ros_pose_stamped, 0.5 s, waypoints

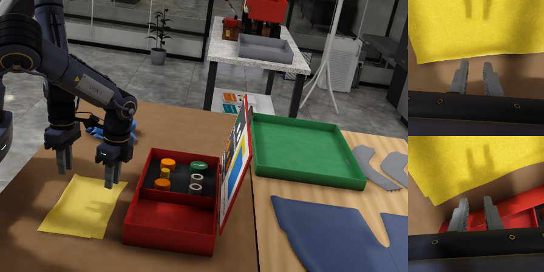R 509 -27 924, -3 2 -100, 30 95 1, 22. L 370 14 922, 9 -2 -100, -19 -98 0, 22. Base. Camera 738 -1147 1573, 0 92 -39, 99 6 13
right_pose: {position: {x: 0.5092, y: -0.0270, z: 0.9242}, orientation: {x: -0.154, y: -0.988, z: -0.008, w: 0.016}}
right_gripper: {position: 0.0224}
left_pose: {position: {x: 0.3699, y: 0.0144, z: 0.9223}, orientation: {x: 0.995, y: -0.095, z: 0.044, w: 0.005}}
left_gripper: {position: 0.0217}
base: {forward: 0.0000, left: 0.0000, turn_left: 0.000}

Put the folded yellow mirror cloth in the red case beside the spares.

right_pose: {position: {x: 0.5138, y: -0.0027, z: 0.9174}, orientation: {x: -0.005, y: -1.000, z: -0.002, w: -0.003}}
left_pose: {position: {x: 0.3677, y: -0.0014, z: 0.9173}, orientation: {x: 0.999, y: -0.002, z: 0.043, w: -0.001}}
base: {forward: -0.0001, left: -0.0002, turn_left: 0.000}
